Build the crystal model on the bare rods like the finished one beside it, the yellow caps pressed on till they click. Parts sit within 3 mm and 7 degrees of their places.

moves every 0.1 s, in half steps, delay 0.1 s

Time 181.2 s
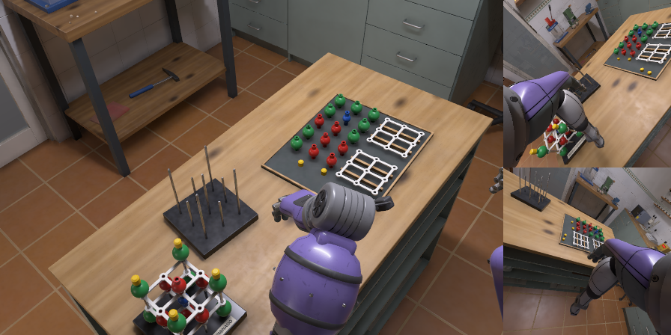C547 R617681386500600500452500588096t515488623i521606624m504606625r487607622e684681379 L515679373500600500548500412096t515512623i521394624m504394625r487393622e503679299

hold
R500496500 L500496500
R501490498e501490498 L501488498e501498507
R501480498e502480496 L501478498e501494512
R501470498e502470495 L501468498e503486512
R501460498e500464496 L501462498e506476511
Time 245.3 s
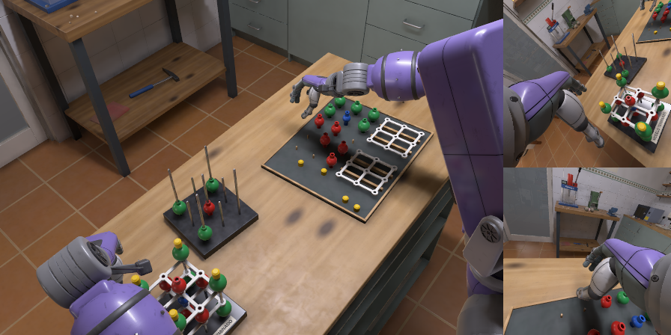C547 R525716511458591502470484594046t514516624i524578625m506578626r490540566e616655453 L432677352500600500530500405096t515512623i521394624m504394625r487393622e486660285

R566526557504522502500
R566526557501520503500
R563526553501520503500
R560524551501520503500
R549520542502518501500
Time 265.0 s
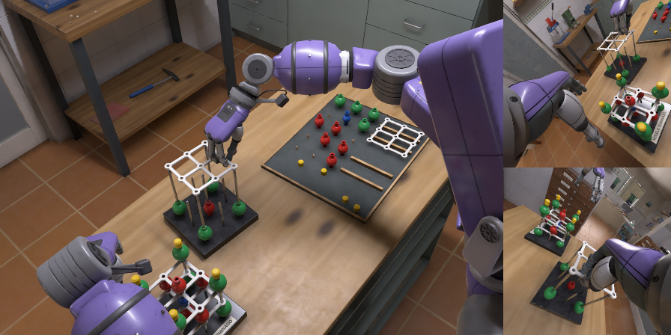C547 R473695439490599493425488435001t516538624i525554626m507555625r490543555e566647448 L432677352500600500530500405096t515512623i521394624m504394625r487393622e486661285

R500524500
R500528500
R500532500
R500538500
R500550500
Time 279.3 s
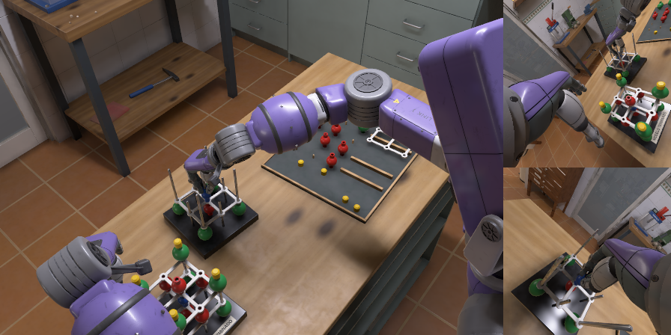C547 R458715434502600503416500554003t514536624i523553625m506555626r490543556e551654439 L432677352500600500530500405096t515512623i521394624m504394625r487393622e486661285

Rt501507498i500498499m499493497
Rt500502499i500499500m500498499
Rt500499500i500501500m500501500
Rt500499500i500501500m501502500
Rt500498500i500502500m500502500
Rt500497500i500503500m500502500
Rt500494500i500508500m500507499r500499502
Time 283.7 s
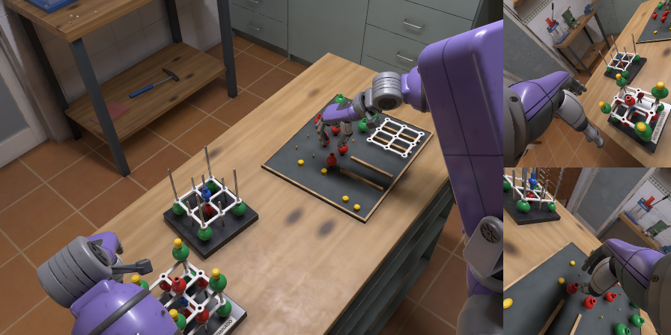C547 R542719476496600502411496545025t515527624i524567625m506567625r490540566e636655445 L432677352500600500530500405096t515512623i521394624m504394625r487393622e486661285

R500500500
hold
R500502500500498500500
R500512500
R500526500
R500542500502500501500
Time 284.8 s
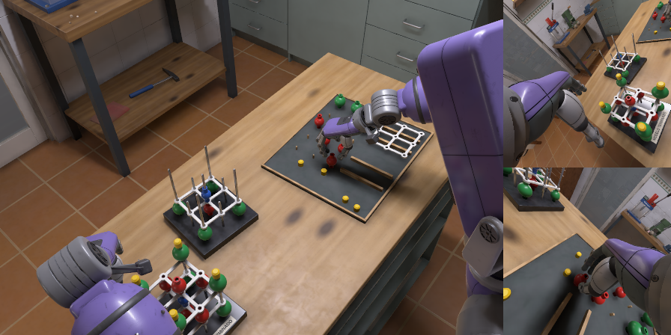C547 R542731476496600502411495544025t515527624i524567625m506567625r490540566e633655447 L432677352500600500530500405096t515512623i521394624m504394625r487393622e486661285

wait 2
Rt500504500i500496500m500496500
hold
Rt500504500i500496500m500496500
Rt500503500i500496500m500496500
Rt500503500i500496500m500496500
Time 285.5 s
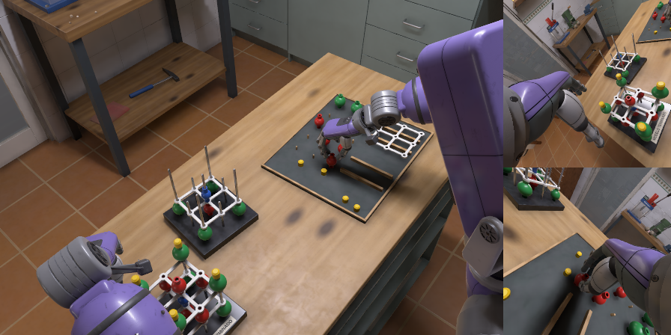C547 R542732476496600502411495544017t515531624i524563625m506563625r490540566e633655447 L432677352500600500530500405096t515512623i521394624m504394625r487393622e486661285

Rt500503500i500495500m500496500
Rt500503500i500495500m500496500
Rt500503500i500495500m500496500
Rt500504500i500495500m500495500
Rt500499500i500495500m500498500
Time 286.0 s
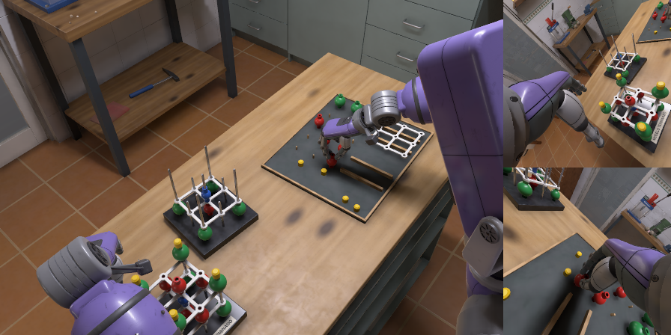C547 R542732476496600502411495544006t515535624i524555626m506557625r490540566e633655447 L432677352500600500530500405096t515512623i521394624m504394625r487393622e486661285

Rt500502499i499499499
Rt501507497i499498498m500498498r500500498
Rt501513496i499497498m499496498r500500497
hold
R500490500t501510498m500495498r500500497
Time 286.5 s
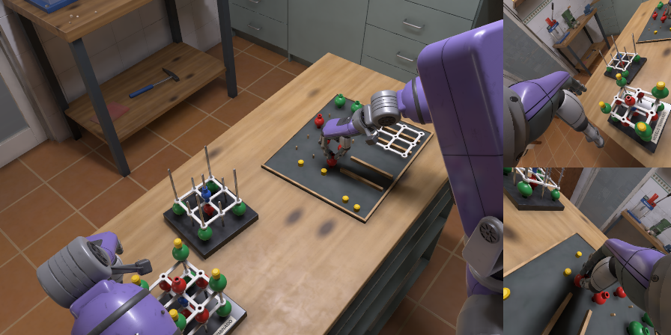C547 R542732476496600502411495544004t515537623i524554625m506557625r490540563e633655447 L432677352500600500530500405096t515512623i521394624m504394625r487393622e486661285

R500474500t501508498i498495498m500494497r500500497
R498450499i498494498
R493424496500498500500t501509497r500501497e517502493
R476416486
R449424473500494500500
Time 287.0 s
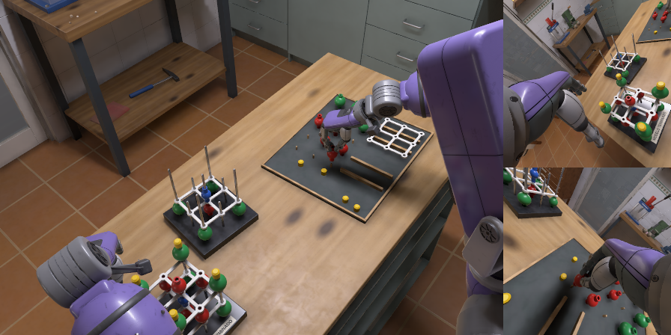C547 R541719475496600503410495544002t515537624i524554625m506556625r490541559e635655445 L432677352500600500530500405096t515512623i521394624m504394625r487393622e486661285

R426440460498492499500i499494498r500501498
R415452454498492499500
R409458449500492500500
R411460450500492500500r500501499
R412460453500490500500
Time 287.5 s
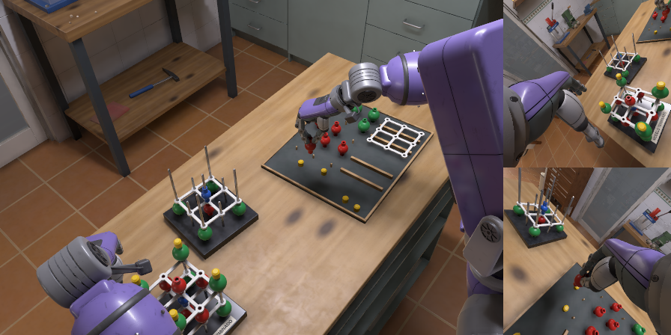C547 R521705464496600502407496538002t515537624i524554625m506556625r490542557e618653452 L432677352500600500530500405096t515512623i521394624m504394625r487393622e486661285

R410458452499490502500
R410460452499492502500
R411458450500492500500e406476505
R411458450502490501500
R410458452502490501500
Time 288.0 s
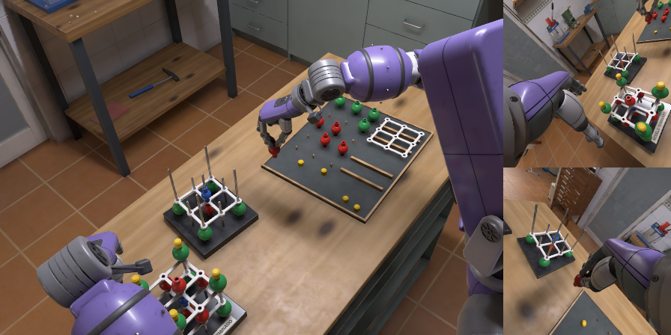C547 R497694451496600501405496530002t515537624i524554625m506556625r490543556e594648455 L432677352500600500530500405096t515512623i521394624m504394625r487393622e486661285

R412464453500492500500
R409458449499492502500
R413464451500492500500
R409468449500490500500e408476466
R408476451501490503500e410478461
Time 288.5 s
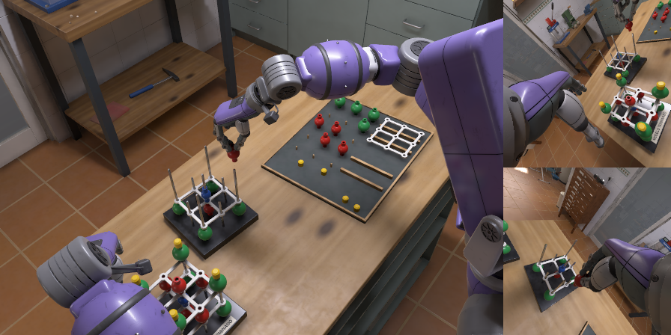C547 R473684438496600500402496522002t515537624i524554625m506556625r490543556e569643449 L432677352500600500530500405096t515512623i521394624m504394625r487393622e486661285

R406482450501492503500
R413502451500492500500
R424528459500492500500
R447558472
R475576488501498503500
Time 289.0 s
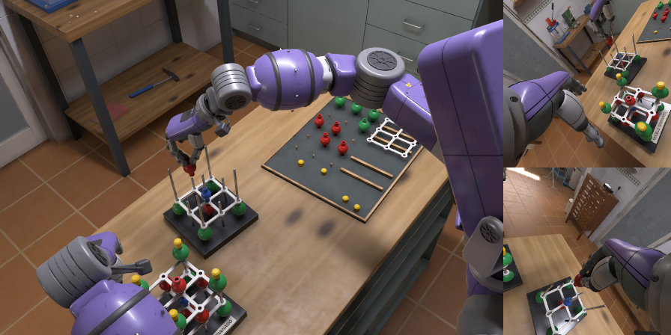C547 R450685426497600500401497514002t515537624i524554625m506556625r490543556e549644437 L432677352500600500530500405096t515512623i521394624m504394625r487393622e486661285

R495576497e497530501
R502558501
R502534501
R500520500
hold
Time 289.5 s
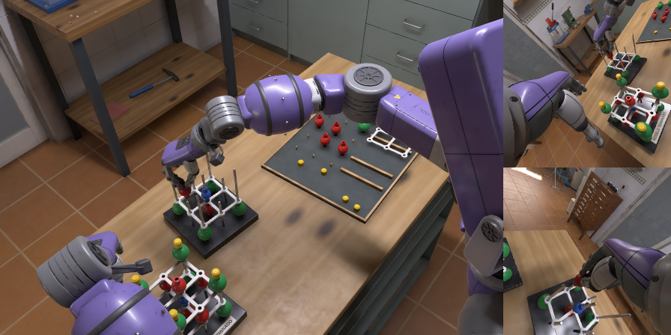C547 R449700425496600500401496514002t515537624i524554625m506556625r490543556e548650437 L432677352500600500530500405096t515512623i521394624m504394625r487393622e486661285

hold
hold
R503502499501500503500
R503504499502500505500
R503508499504500506500
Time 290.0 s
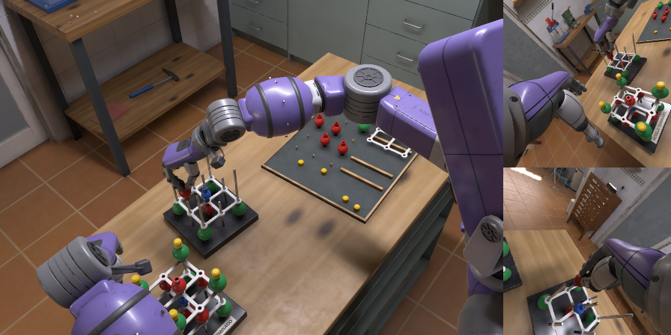C547 R449700425494600501401494514002t515537624i524554625m506556625r490543556e549650438 L432677352500600500530500405096t515512623i521394624m504394625r487393622e486661285

R503508499504500506500t502509497i498493497m500495498
R502514501
R501518503
R500522500
R499524497
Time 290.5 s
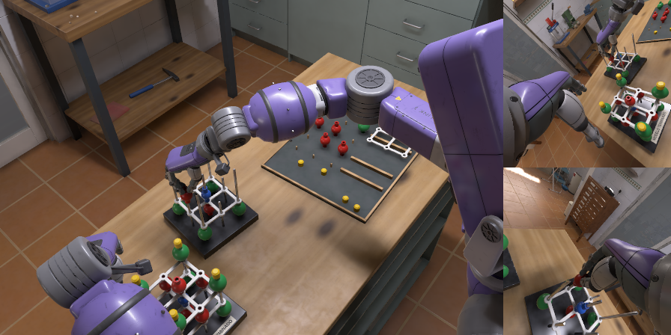C547 R449704425491600503401491513002t515537624i524553625m506556625r490543556e550652439 L432677352500600500530500405096t515512623i521394624m504394625r487393622e486661285

R501536498
R500542500
R500538500
R501530498
R501516498
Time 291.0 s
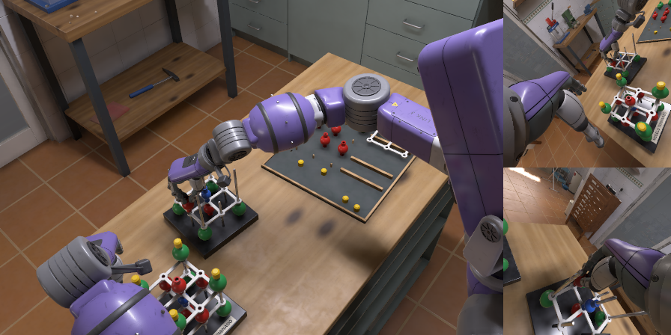C547 R449713425491600503401490513002t515537624i524553625m506556625r490543556e550657438 L432677352500600500530500405096t515512623i521394624m504394625r487393622e486661285

hold
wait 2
Rt501505499i499497499m500497499
Rt501500500i500500501m500499500
Rt500499500i500501500m500501500
Rt500498500i500501500m500502500
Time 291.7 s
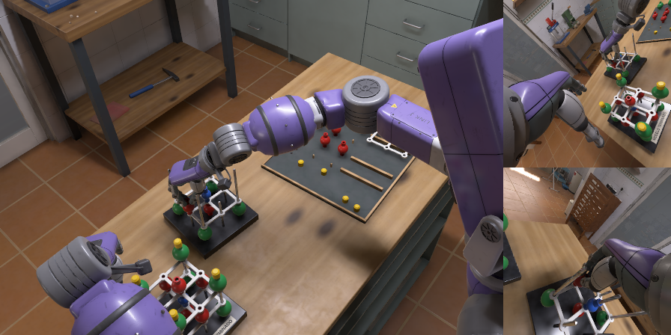C547 R449714425491600503401491513004t514536624i524555626m506557625r490543556e550657438 L432677352500600500530500405096t515512623i521394624m504394625r487393622e486661285

Rt500498500i500502499m500502499
Rt500497500i500503500m500502500
Rt500494500i501510500m500507500r500499504
Rt501495500i500511500m500507500r500498506
Ri499508500r500498507
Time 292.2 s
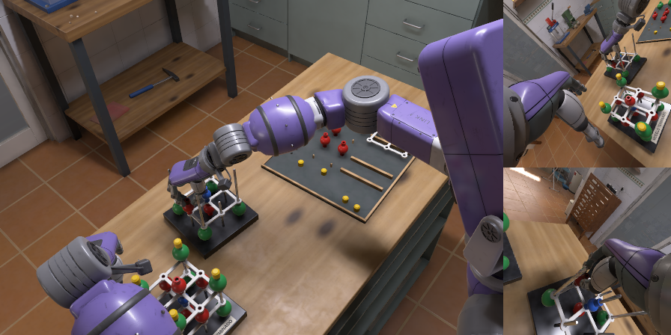C547 R449714424491600503401491513018t514530624i525563625m506564625r490542560e550657438 L432677352500600500530500405096t515512623i521394624m504394625r487393622e486661285

Ri499502500m500501500r500499505
Ri500499500r500499504
hold
Ri500499500
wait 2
R500482500t500497500i500502500m500502500e504484502
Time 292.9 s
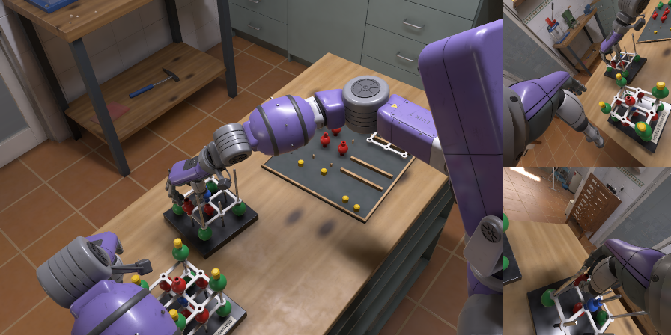C547 R449714425491600503401491513021t515529624i524565625m506565625r490540566e550657438 L432677352500600500530500405096t515512623i521394624m504394625r487393622e486661285

R500462500e501474503
R499432502
R505416504
R519412516
R539432530
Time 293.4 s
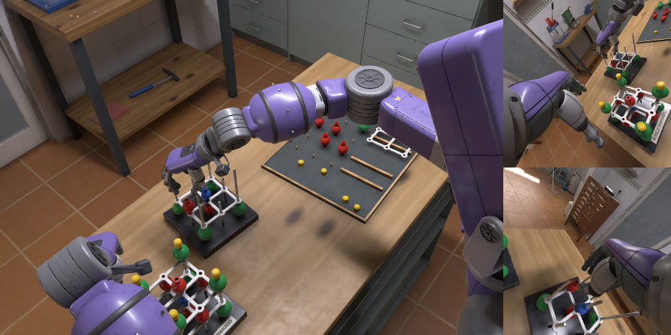C547 R450699425491600503401490513025t515526624i524567625m506567625r490540566e552649440 L432677352500600500530500405096t515512623i521394624m504394625r487393622e486661285

R556470545
R565502554498500499500e566498539
R569522556e569504536
R569522556499498497500
R572526557
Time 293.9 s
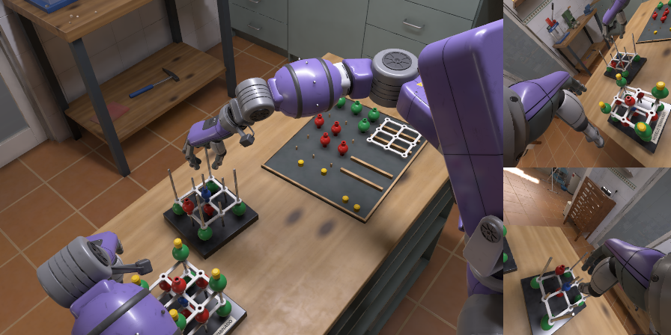C547 R465695438491600502401491513025t515526624i524567625m506567625r490540566e569648449 L432677352500600500530500405096t515512623i521394624m504394625r487393622e486661285

R572524557
R572522557
R572524557499500497500
R569522556
R569522556
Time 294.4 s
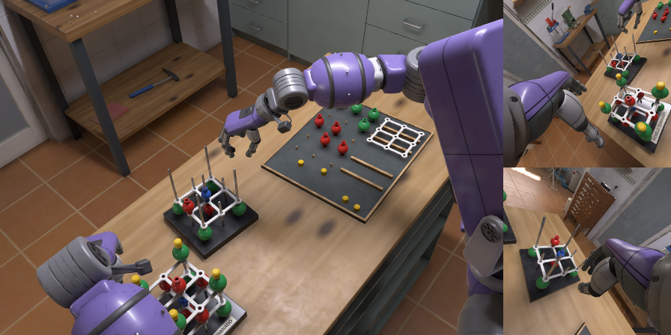C547 R485701453492600502401492513025t515526624i524567625m506567625r490540566e589652454 L432677352500600500530500405096t515512623i521394624m504394625r487393622e486661285

R570522556
R572524557499500497500
R570524556
R569522556
R569522556
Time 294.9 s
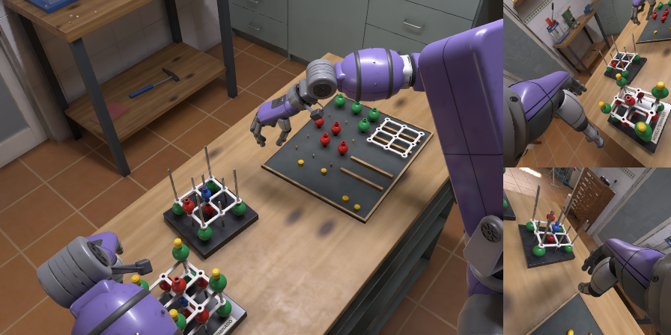C547 R503707468493600502401493513025t515526624i524567625m506567625r490540566e605654454 L432677352500600500530500405096t515512623i521394624m504394625r487393622e486661285

R569522556498498499500
R571524559499498497500
R572524557499500497500
R570522556
R569522556
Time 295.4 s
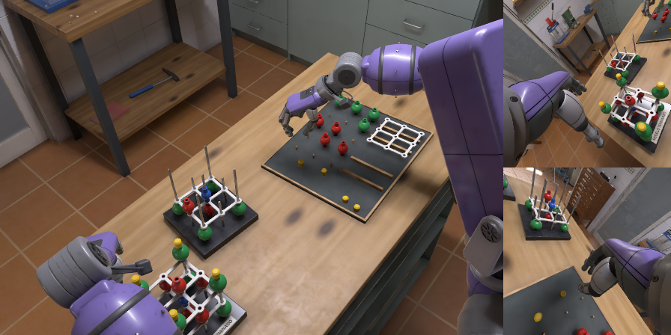C547 R524714484494600501401494512025t515526624i524567625m506567625r490540566e617654452 L432677352500600500530500405096t515512623i521394624m504394625r487393622e486661285

R570522556
R569522556499500497500
R554518544
R535512528
R518506513
